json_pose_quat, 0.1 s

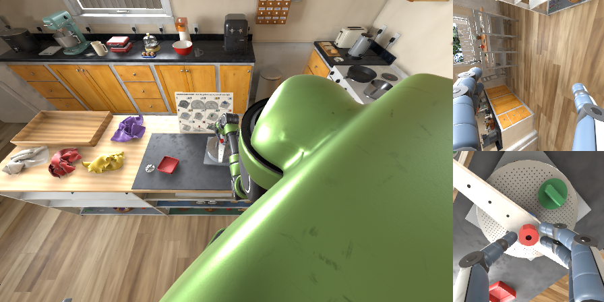R 461 -538 141, -2 1 -100, -98 19 2, 32, tips 0 -25 146, 12 24 146, -12 24 147. L 407 408 266, 71 41 -57, -49 -28 -82, 126, tips 0 75 145, 12 -74 147, -12 -74 147. Base. Head -54 56. Camera 74 -58 922, 33 -45 -83, -81 -59 0
{"right": {"position": [0.461, -0.538, 0.141], "rotation": [0.002, 0.636, -0.771, -0.010], "gripper": 0.032, "thumb": [0.000, -0.025, 0.146], "index": [0.012, 0.024, 0.146], "middle": [-0.012, 0.024, 0.147]}, "left": {"position": [0.407, 0.408, 0.266], "rotation": [0.402, -0.767, 0.443, -0.231], "gripper": 0.126, "thumb": [0.000, 0.075, 0.145], "index": [0.012, -0.074, 0.147], "middle": [-0.012, -0.074, 0.147]}, "base": [0.000, 0.000, 0.000], "head": [-0.938, 0.974]}

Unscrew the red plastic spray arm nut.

{"right": {"position": [0.463, -0.539, 0.142], "rotation": [0.001, 0.496, -0.868, 0.002], "gripper": 0.033, "thumb": [0.000, -0.026, 0.146]}}
